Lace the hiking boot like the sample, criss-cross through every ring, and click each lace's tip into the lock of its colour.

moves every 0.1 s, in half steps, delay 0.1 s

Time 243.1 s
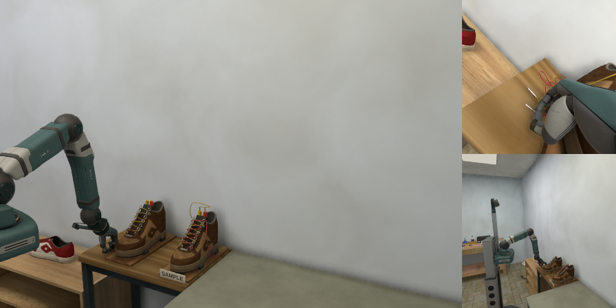C515 R375726694500600500538500592000t518538606i519552608m507544572e360587648

Rm500500497
R500496500501502502500
R503466501500516511500m500500497
R505434502499532522500
R511434504498548534500
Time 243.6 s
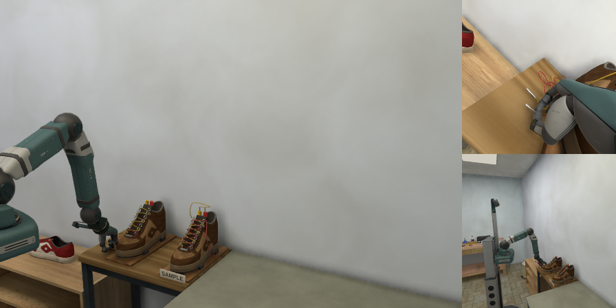C515 R375723694497600501543501590000t518539606i520552608m507544568e360585646

R516450506498562540500m500501498
R519464507497568543500
R519470507497570541500
R516472506496572539500
R516472506495572537500
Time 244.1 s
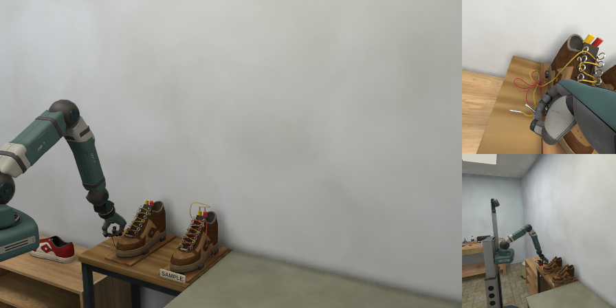C515 R378710696464593510580525555000t518539606i520552608m507545565e361574640

R516472506494574536500
R514472507492574532500
R513472505492574530500
R511472506491576528500
R511470506489578525500
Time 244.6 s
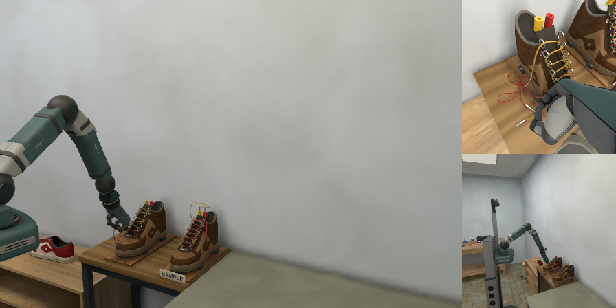C515 R380702699452580536584554493000t518539606i520552608m507545565e361570637

R510470507487578524500
R511472506485578520500
R512474503484578518500
R516480497484578514500
R521484493483578510500
